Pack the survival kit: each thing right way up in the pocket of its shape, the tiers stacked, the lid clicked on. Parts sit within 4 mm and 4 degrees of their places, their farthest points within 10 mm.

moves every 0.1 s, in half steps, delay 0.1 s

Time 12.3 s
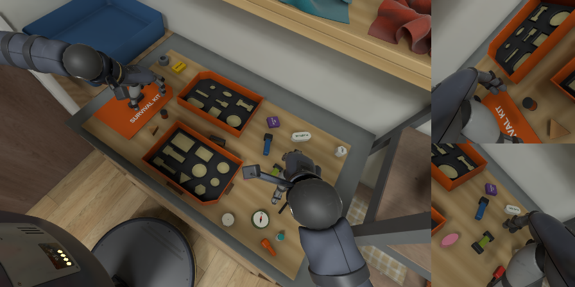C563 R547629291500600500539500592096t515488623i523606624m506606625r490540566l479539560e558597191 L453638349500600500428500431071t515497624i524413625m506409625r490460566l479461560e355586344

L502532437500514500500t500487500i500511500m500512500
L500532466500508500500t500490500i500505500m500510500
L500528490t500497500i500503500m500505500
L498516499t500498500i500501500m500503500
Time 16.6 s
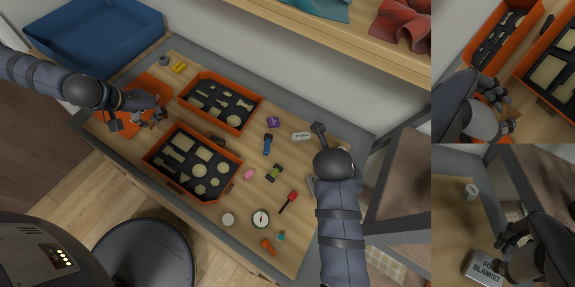C563 R587646296500600500599500516013t515533624i524561625m506561625r490540566l478539559e554609211 L456639336500600500419500442018t515472625i523437625m506443625r490460561l479460555e359587345

L547490436500532500500e553496516
L549498434500534500500e555496516
L547500433500536500500
L546500434500534500500
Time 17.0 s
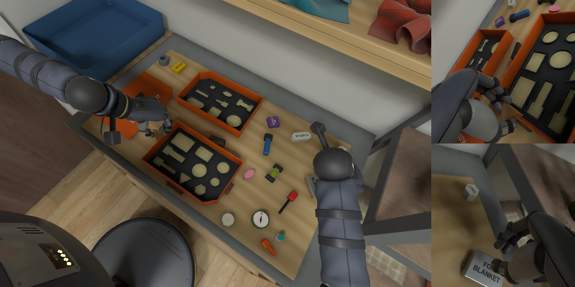C563 R587646296500600500599500516013t515533624i524561625m506561625r490540566l478539560e554609211 L466637322499600500407500464018t515472625i524437625m506443626r490459560l479459554e372587348

L547500436498534499500
L547500436498534499500
L547502436500534500500
L545508439500532500500e567506497
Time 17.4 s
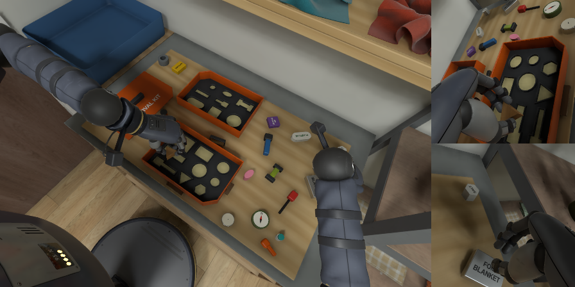C563 R587646296500600500599500516013t515533624i524561625m506561625r490540566l478539560e554609211 L477637307500600500401500490018t515472625i524437625m506443626r490459560l479459554e387588349

L532528454498524499500e546512494
L519546471498514499500
L508546489
L501536498
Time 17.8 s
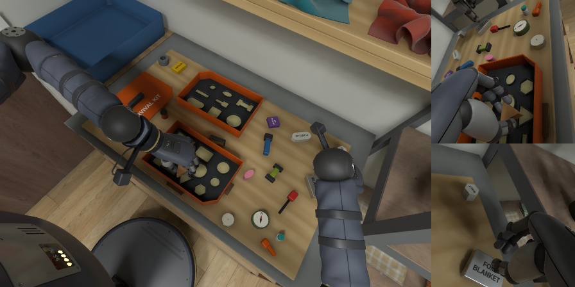C563 R587646296500600500599500516013t515533624i524561625m506561625r490540566l478539560e554609211 L483644298499600500400499505018t515472625i524437625m506443626r490459560l479459554e394593348

L498520499501500498500
hold
hold
hold
